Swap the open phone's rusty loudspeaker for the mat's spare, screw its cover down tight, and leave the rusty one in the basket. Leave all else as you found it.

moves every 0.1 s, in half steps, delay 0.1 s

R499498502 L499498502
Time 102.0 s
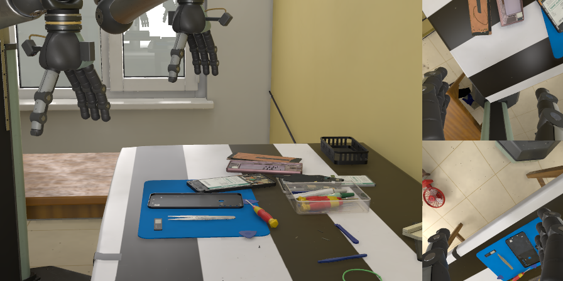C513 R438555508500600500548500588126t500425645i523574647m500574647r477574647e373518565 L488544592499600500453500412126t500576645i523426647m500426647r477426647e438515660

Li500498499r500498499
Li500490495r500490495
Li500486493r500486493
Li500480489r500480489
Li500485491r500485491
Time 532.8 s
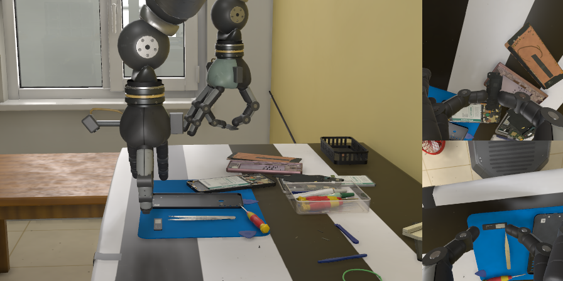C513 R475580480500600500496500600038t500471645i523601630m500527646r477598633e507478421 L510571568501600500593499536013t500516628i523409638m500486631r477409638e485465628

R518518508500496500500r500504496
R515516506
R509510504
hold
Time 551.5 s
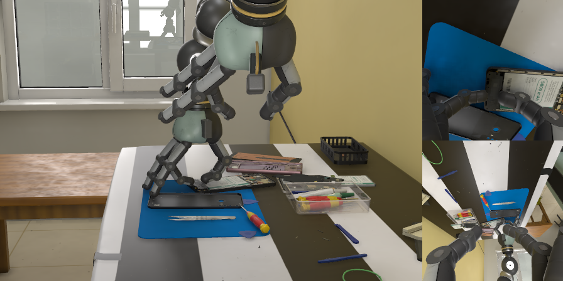C513 R511538439498582557400500496030t500475645i523601631m500523647r477601631e448458365 L494590527500600500593500536013t500516628i523409638m500486631r477409638e502485593

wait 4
L497498501500502500500
hold
L497500501
hold
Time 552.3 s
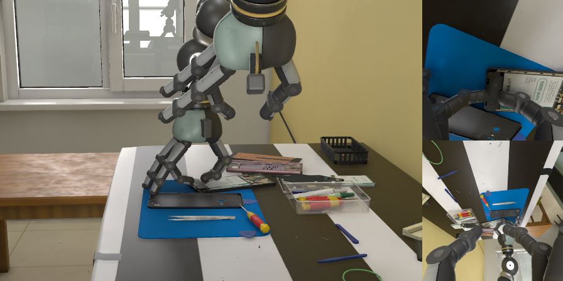C513 R511538439498582557400500496030t500475645i523601631m500523647r477601631e448458365 L493590527500600500593500536013t500516628i523409638m500486631r477409638e502485593

hold
hold
hold
L500498500500498500500
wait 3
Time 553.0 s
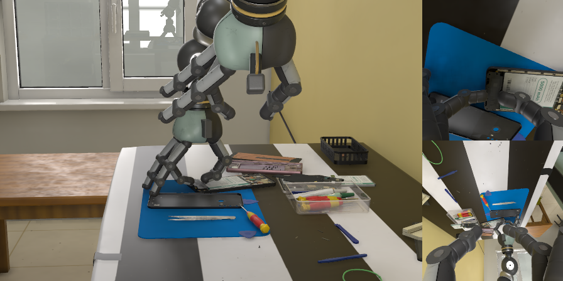C513 R511538439498582557400500496030t500475645i523601631m500523647r477601631e448458365 L494590527500600500593500536013t500516628i523409638m500486631r477409638e502485593

hold
L499502502
hold
L497500501
hold
hold
hold
L499500502
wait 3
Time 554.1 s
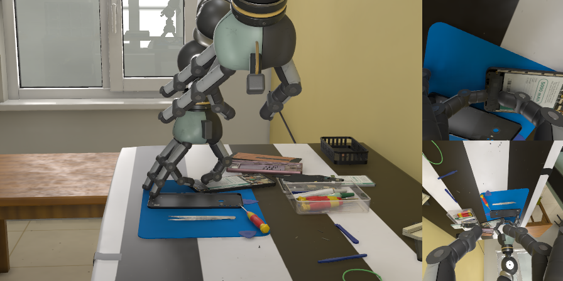C513 R511538439498582557400500496030t500475645i523601631m500523647r477601631e448458365 L494590527500600500593500536013t500516628i523409638m500486631r477409637e502485593

Lt500499500m500501500
Lt500501500m500499500
hold
Lt500502500m500498500
Lt500502500
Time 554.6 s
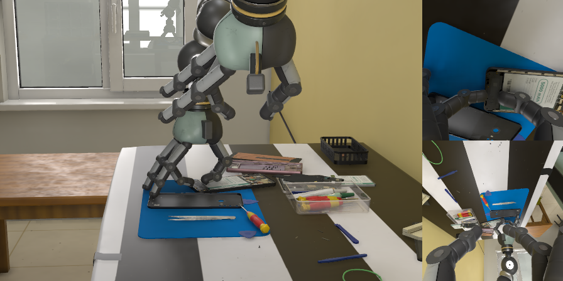C513 R511538439498582557400500496030t500475645i523601631m500523647r477601631e448458365 L494590527500600500593500536015t500517628i523409638m500484631r477408637e502485593

Lt500503500m500497500
L497500501
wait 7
L499498502
L499496502
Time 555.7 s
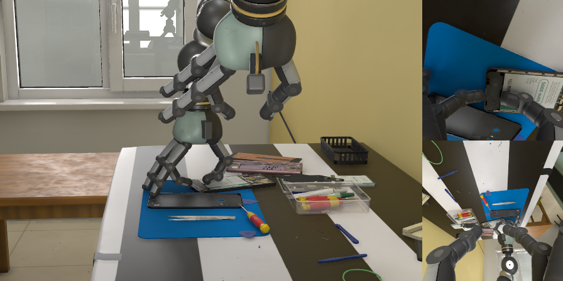C513 R511538439498582557400500496030t500475645i523601631m500523647r477601631e448458365 L494590527500600500593500536020t500520629i523409638m500482631r477408637e502485593

L499492502
L497492501i500496498r500496498
Li500493495r500493495
Li500492494r500492494
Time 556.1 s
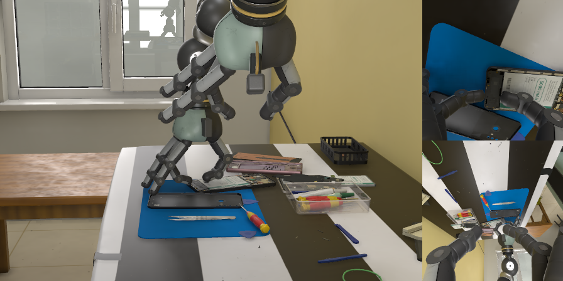C513 R511538439498582557400500496030t500475645i523601631m500523647r477601631e448458365 L494589527500600500593500537021t500520628i523406636m500482631r477406636e502485593

L499498502
Li500493494r500497498
Lt500498501i500495496m500502500r500495495
L499496502t500495501m500505500
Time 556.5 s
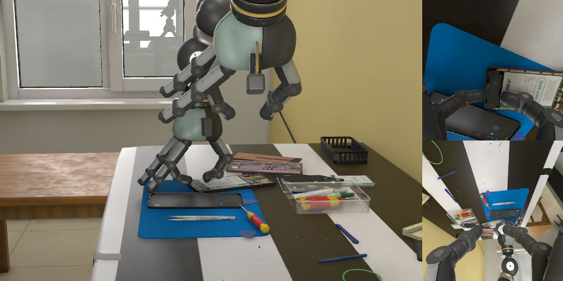C513 R511538439498582557400500496030t500475645i523601631m500523647r477601631e448458365 L494589527500600500593500536021t500520628i523399631m500482631r477402633e502485593

L501492503m500505500
Lt500496500m500505500
Lt500496500m500505500
L497502503
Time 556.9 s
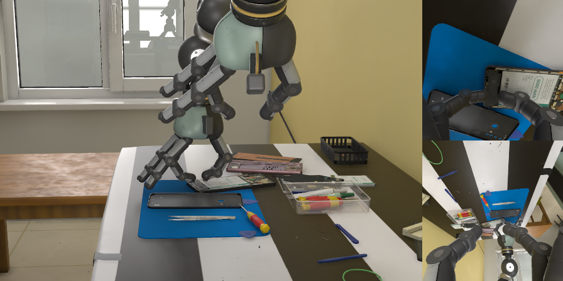C513 R511538439498582557400500496030t500475645i523601631m500523647r477601631e448457365 L494588527500600500593500536011t500516629i523397629m500487631r477398629e502484593

L497506501t500496500
L499508502t500499498i500501501m500503498r500500501
L499508502t500497497i500503503m500506496r500502502
L499508502t500500499i500500499m500501500r500500501
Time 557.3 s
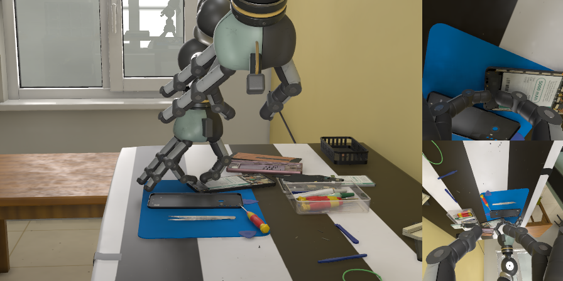C513 R511538439498582557400500496030t500475645i523601631m500523647r477601631e448458365 L494590527500600500593500536004t500512629i523398629m500491630r477397629e502485593

L499506502t500498499i500501500m500502499r500501501
L497504501t500499501i500498498m500497502r500499499
L497504501m500497502
L497504501t500500502m500496502
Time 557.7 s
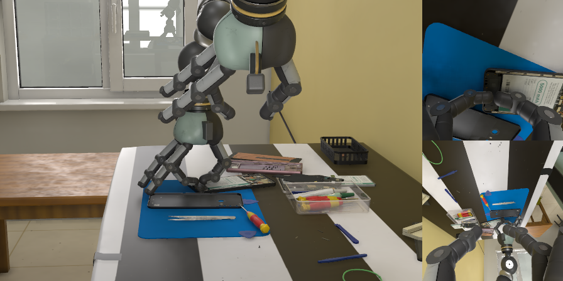C513 R511538439498582557400500496030t500475645i523601631m500523647r477601631e448457365 L494591528500600500593500536000t500511627i523398629m500493629r477398630e501485593

hold
Lt500501503m500496503
hold
Lt500502503
Lt500502503
Lt500505503m500494503
L497500501t500509503m500490502
L497496501t500514503m500486502
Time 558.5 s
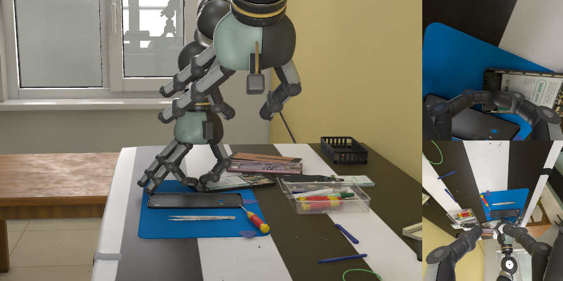C513 R511538439498582557400500496030t500475645i523601631m500523647r477601631e448457365 L494591528500600500593500536002t500510628i523397629m500491630r477398629e501485593

L497492501t500514503m500487501e504490500
L497486501t500512502m500493500
L499482502t500504500m500501499
L497482501t500498498m500505499
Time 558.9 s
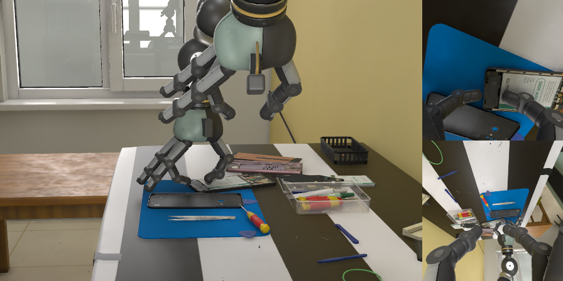C513 R511538439498582557400500496030t500475645i523601631m500523647r477601631e448458365 L494589528500600500593500536029t500523631i523397629m500477632r477398629e502484593

L497482501t500495498
L499484502
hold
hold
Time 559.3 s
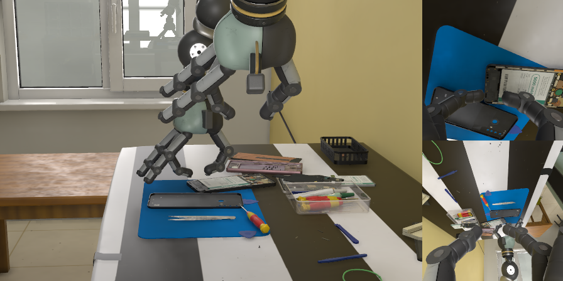C513 R511538439498582557400500496030t500475645i523601631m500523647r477601631e448458365 L494585528500600500593500536022t500521629i523397629m500481631r477398629e503482593

hold
R497482501 Lt500502500m500497500
R497472501
R498500504 L497498501
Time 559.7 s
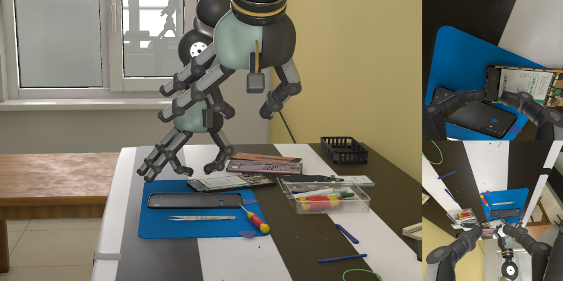C513 R511536439498582557400500496030t500475645i523601631m500523647r477601631e447457365 L494585528500600500593500536023t500521629i523397629m500481631r477398629e503482593

R497544503
R497574501 Lt500501500
R500576500e525504508 L500496500
R497538501 L500482500
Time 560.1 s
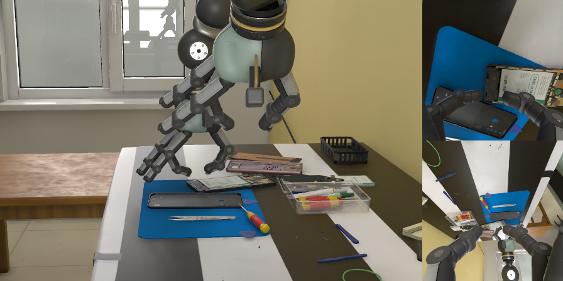C513 R511544439498582557400500496030t500475645i523601631m500523647r477601631e450459366 L494585528500600500593500536026t500522629i523397629m500479631r477398629e503482593

R497490501 L502466494
R495460502498500499500 L510458476499502502500
R497450501 L522460453498506504500e523460457
R499454502 L536472435498508504500e526454433
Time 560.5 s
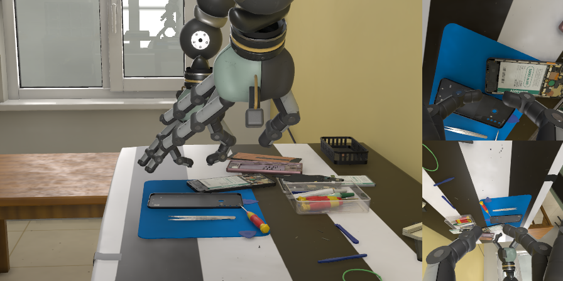C513 R511545439498582557400500496030t500475645i523601631m500523647r477601631e450458366 L495579525499600500593501536026t500522629i523397629m500479631r477398629e504478592

R500464500 L545482421498510506500e521470426
R499480502 L547486416498510506500
L546488417498510506500
R497496503 L546492417498510504500
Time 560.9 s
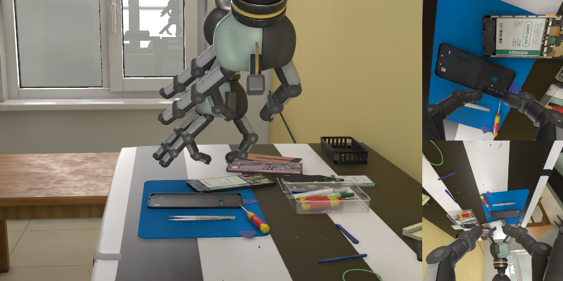C513 R512538439498583556400500496030t500475645i523601631m500523647r477601631e448457365 L504575509495600499596505529026t500522629i523397629m500479631r477398629e508472576

L545496421498510504500
L540498426498508504500
L534500436497506503500
L524512454497504501500
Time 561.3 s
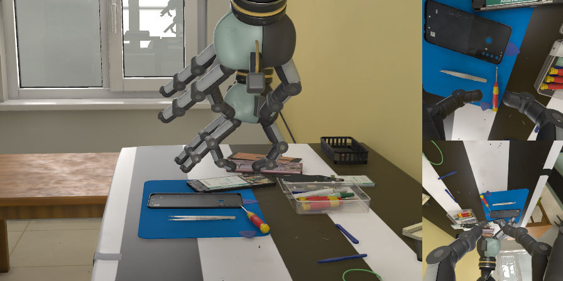C513 R511538439498583556400500496030t500475645i523601631m500523647r477601631e448457365 L514574491491600499597509522026t500522629i523397629m500479631r477398629e508472558

L515526474498502499500
L507532490
L500526500
L498514504
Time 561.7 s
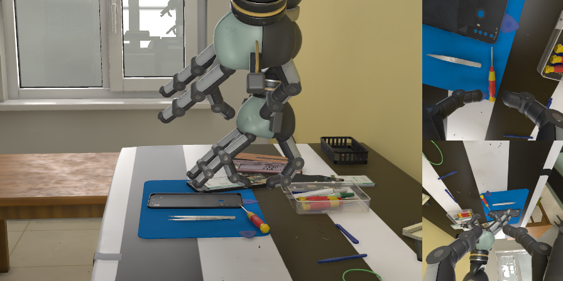C513 R511538439498583556400500496030t500475645i523601631m500523647r477601631e448457365 L518579484490599498597510520026t500522629i523397629m500479631r477398629e506475549

hold
L497500501500500500500
L497498501
hold
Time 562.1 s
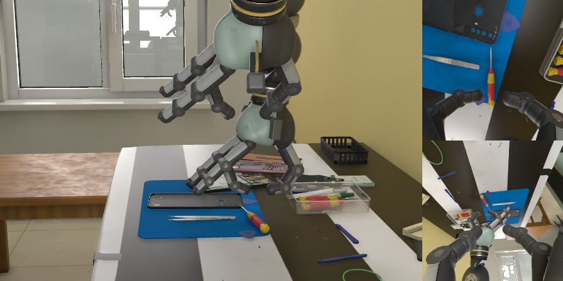C513 R511538439498583556400500496030t500475645i523601631m500523647r477601631e448457365 L518581484490600498597510520026t500522629i523397629m500479631r477398629e506476549

hold
hold
L493514501500494500500
L488532502500488500500
L488540502500490500500
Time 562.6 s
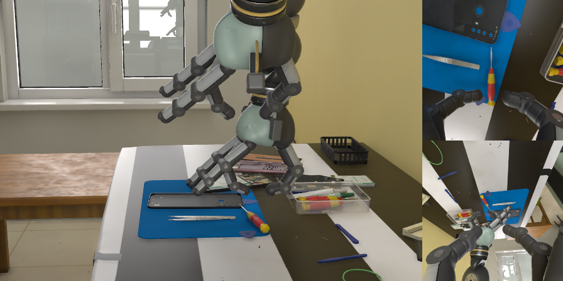C513 R511538439498583556400500496030t500475645i523601631m500523647r477601631e448457365 L518582484490599498597510522026t500522629i523397629m500479631r477398629e506477549

L490536502500494500500
L495526502
L497518501498498499500
hold
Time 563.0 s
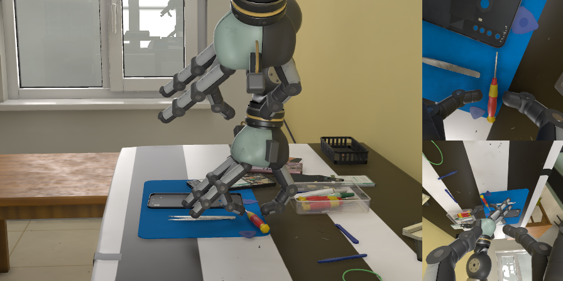C513 R511538439498583556400500496030t500475645i523601631m500523647r477601631e448457365 L516590484490599498596510527026t500522629i523397629m500479631r477398629e504482548

hold
L497498501
hold
Lt500498500m500502500
Lt500495500m500505500
Lm500505500
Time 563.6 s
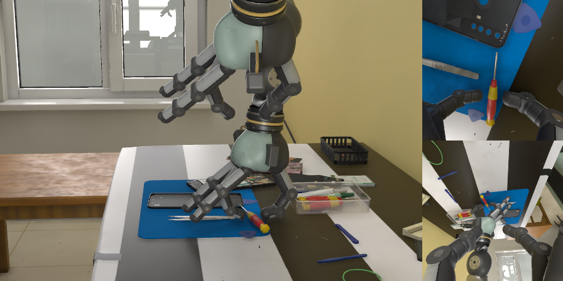C513 R511538439498583556400500496030t500475645i523601631m500523647r477601631e448457365 L516591484490599497596510528025t500522629i523397629m500480631r477398629e504483548

Lt500496500m500505500
Lt500497500m500505500
Lt500497500m500505500
Lt500497500m500505500
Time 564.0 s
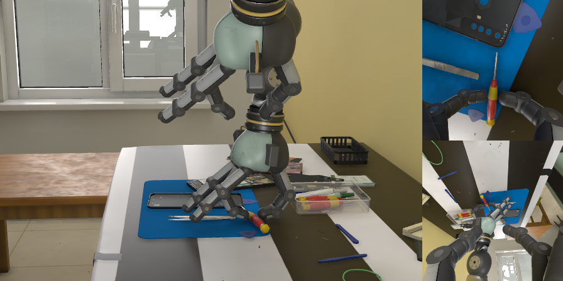C513 R511538439498583556400500496030t500475645i523601631m500523647r477601631e448457365 L516591484490599497596510527014t500517629i523397629m500486631r477398629e504483548

Lt500496500m500505500
Lt500496500m500506500
Lt500500499m500501499
Lt500499498i500502502m500504497r500502502
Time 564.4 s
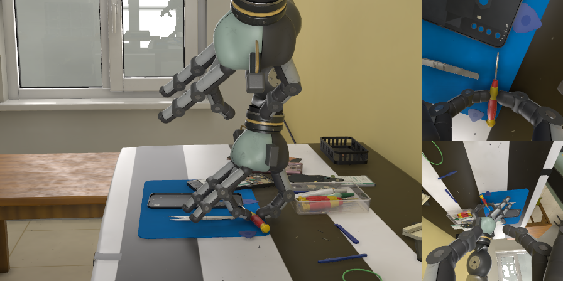C513 R511538439498583556400500496030t500475645i523601631m500523647r477601631e448457365 L516591484490599497596510527007t500514630i523397629m500490632r477398629e504483548

Lt500496496i500506505m500508494r500505505
Lt500494496i500506505m500510494r500506505
Li500506505r500506505
Lt500494497i500506505m500510494r500506505
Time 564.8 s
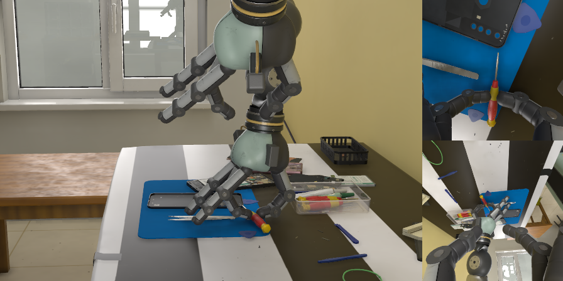C513 R511538439498583556400500496030t500475645i523601631m500523647r477601631e448457365 L516591484490599497596510528007t500515628i523402633m500490630r477402634e504483548

Li500506505r500507505
Li500507505r500507505
hold
Lr500505503
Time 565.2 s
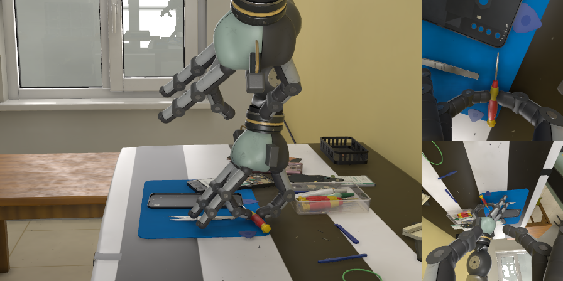C513 R511538439498583556400500496030t500475645i523601631m500523647r477601631e448457365 L516591484490599497596510528007t500515629i523409639m500490630r477410639e504483548

Li500503502
Li500504502r500504502
Lr500504502
hold
R498498504 L497496501i500503502r500504502
R500498511500504504500 L497484501i500504502
R502496520502510510500 L498468504
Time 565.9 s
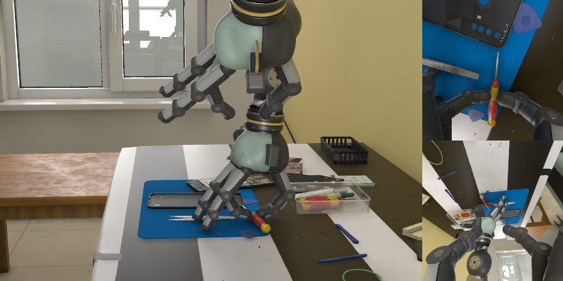C513 R511538439498583556400500496030t500475645i523601631m500523647r477601631e449457365 L516591483490599497596510527007t500515629i523416642m500490630r477417643e504483548

R505494528503518514500 L498448504i500501500r500503501
R507492535503522519500 L499434506498500499500i500502500e515456522
R506490542503524523500 L500428520490502498500
R507490544504526526500 L502428536481506494500i500503501r500501500
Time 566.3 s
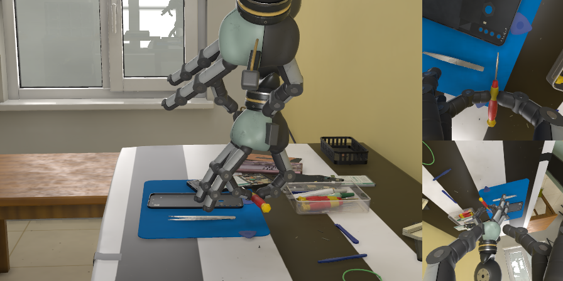C513 R513537445496581558401489508030t500475645i523601631m500523647r477601631e453456366 L516581484491600496596510527007t500514629i523419644m500490630r477421645e506477551

R508490547505528524500 L504444547473508493500
R508492547505528524500 L504464552467508490500
R506492546504528526500 L503474554467508490500
R507492544504528526500 L503474554466508492500
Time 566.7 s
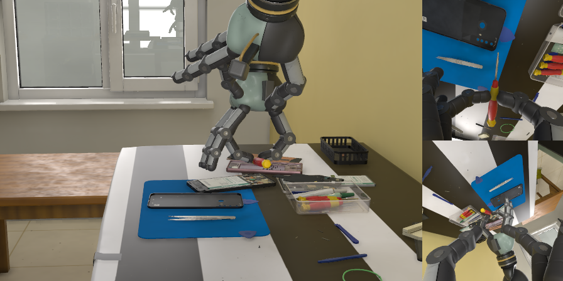C513 R515535455493578562408470527030t500475645i523601631m500523647r477601631e459456369 L518569493496597478597509521006t500514629i523422645m500490630r477422645e509471577

R507492544505528524500 L503474554465508491500
R507492544504528526500 L505476554465508490500
R507490544504528526500e528496516 L504476552467508490500
R507492544505528524500 L505476550469508491500
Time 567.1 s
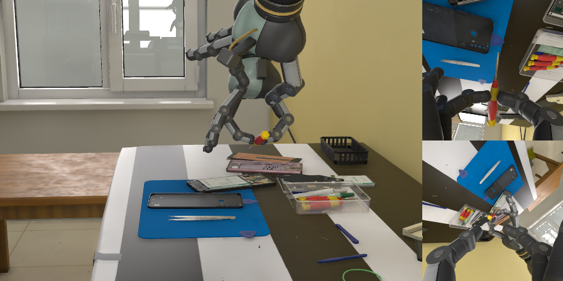C513 R517534464491574566424452543030t500475645i523601631m500523647r477601631e465457371 L519564503500589454599506513006t500514629i523422645m500490630r477422645e500473605

R507492544505528524500 L503480545473508493500
R507492544504528526500 L501484538475506492500
R508492543504528526500 L502486531479504493500
R509492545505528524500 L502488527485504496500
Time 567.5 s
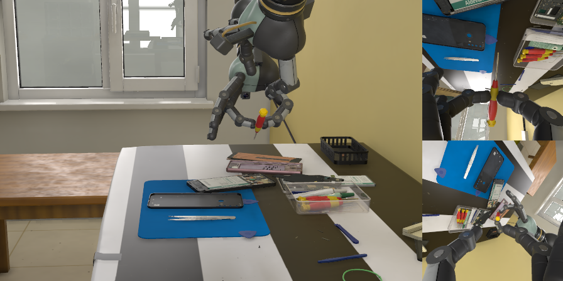C513 R519532474492570571445438556030t500475645i523601631m500523647r477601631e470457374 L520559512503578437600502507006t500514629i523422645m500490630r477422645e489474622

R507492544505528524500 L501490518488504497500
R506494546505528524500 L499494513492502499500
R505504554505526524500 L499496508
R505518565503524523500 L498498504498500499500
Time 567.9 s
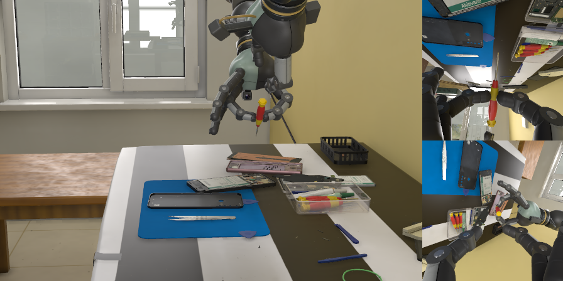C513 R521531485494566575474427563030t500475645i523601631m500523647r477601631e476461378 L521557517503571430600500504006t500514629i523422645m500490630r477422645e483475628

R503534569502518516500e550524536
R498546565501510507500e546524539 Le505498498
R496546555
R494540545
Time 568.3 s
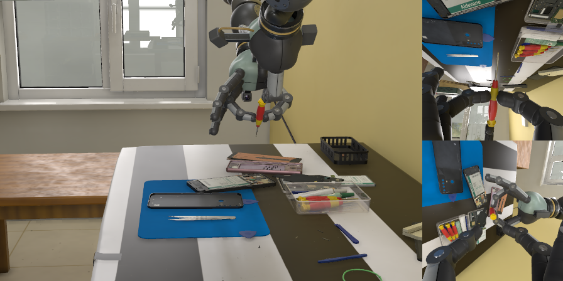C513 R522539500496564576489424564030t500475645i523601631m500523647r477601631e486466386 L521557517503571429600500504006t500514629i523422645m500490630r477422645e483475629

R496532531
R497522523
R497512512
L498498499
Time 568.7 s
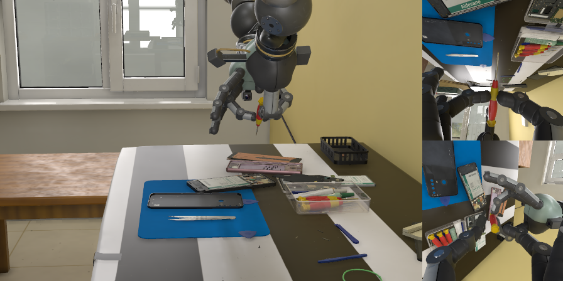C513 R521545506496564577489424563030t500475645i523601631m500523647r477601631e489469389 L521557517503571429600500504006t500514629i523422645m500490630r477422645e483475629

R498498499
hold
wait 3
R499498497
hold
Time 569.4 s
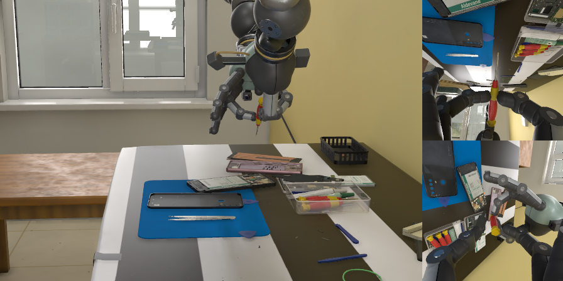C513 R521546506496564577489424563030t500475645i523601631m500523647r477601631e489470389 L521557517503571429600500504006t500514629i523422645m500490630r477422645e483475629

hold
hold
R499504513t500503499i500502498m500498499r500502498
R499512522501500498500t500507498i500500499m500492498r500501499
R498514525503498499500t500502499i500502498m500498499r500502498
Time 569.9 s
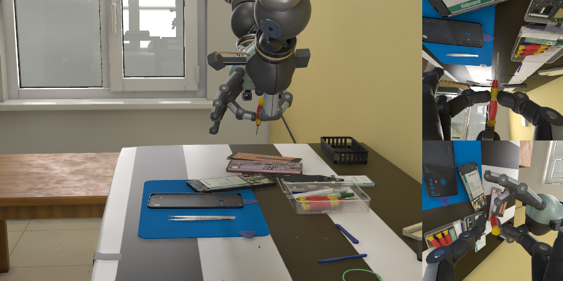C513 R522546507496564577489424563029t500476645i523601631m500522646r477600631e490470390 L521557517503571429600500504006t500514629i523422645m500490630r477422645e483475628

R499512523503498499500t500506498i500501499m500492498r500501499
R499510517t500498501i500504496m500503502r500504496
R497506512501500498500m500503502r500504496
R498502506r500504496
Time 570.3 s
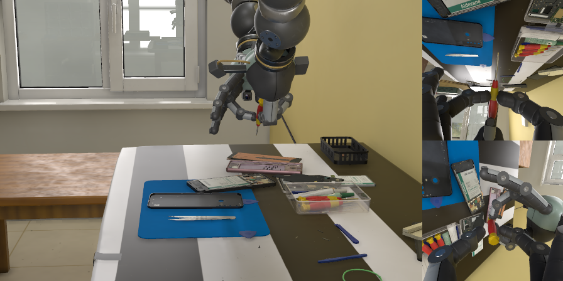C513 R522549512496563577487423562019t500480644i523599632m500517645r477599632e492473393 L521557517503571429600500504006t500514629i523422645m500490630r477422645e483475628

Rm500502500r500503498
hold
Rr500503497
Rt500502500i500504497m500498500
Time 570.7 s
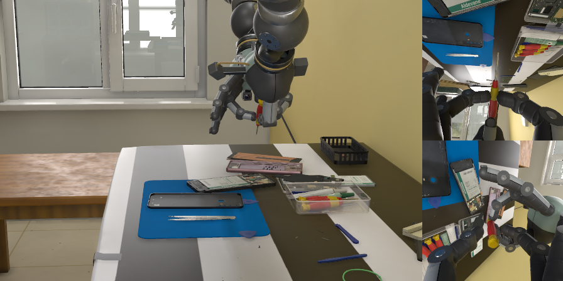C513 R522550512496563578487423562025t500478645i523599632m500521647r477601631e493473394 L521557517503571429600500504006t500514629i523422645m500490630r477422645e483475629

Rt500505500m500495500r500501499
Rt500505500
Rt500505500m500495500
Rt500505500m500495500
